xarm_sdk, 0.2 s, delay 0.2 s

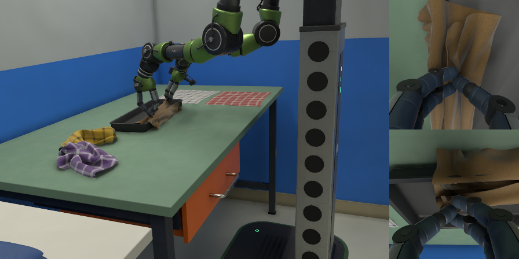R 553 -126 868, 47 3 -88, -16 99 -5, 0, tips 0 -5 145, 12 7 148, -12 0 145. L 526 86 852, -14 -1 -99, 98 10 -14, 0, tips 0 7 146, 12 -5 147, -12 -4 147. Base. Camera -269 1350 1204, 41 -87 -28, -91 -42 -5
right.set_servo_cartesian([553.4, -126.5, 868.0, -177.0, 27.9, -169.5])
right.set_gripper_position(0)
right.move_thumb(0.0, -5.0, 145.0)
right.move_index(11.5, 6.6, 147.6)
right.move_middle(-11.5, 0.4, 145.0)
left.set_servo_cartesian([526.3, 86.3, 852.2, -171.7, -0.3, 95.5])
left.set_gripper_position(0)
left.move_thumb(0.0, 6.5, 146.4)
left.move_index(11.5, -4.5, 147.1)
left.move_middle(-11.5, -3.6, 147.2)
base.move(0.0, 0.0, 0.0)

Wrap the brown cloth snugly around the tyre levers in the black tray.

right.set_servo_cartesian([549.9, -126.4, 862.6, -177.0, 27.9, -169.5])
right.move_thumb(0.0, 9.2, 137.0)
right.move_index(11.5, -9.1, 140.5)
right.move_middle(-11.5, -7.6, 140.5)
left.set_servo_cartesian([526.1, 86.3, 847.7, -171.1, -0.4, 95.5])
left.move_thumb(0.0, -11.7, 137.0)
left.move_index(11.5, 8.7, 140.7)
left.move_middle(-11.5, 10.0, 140.6)
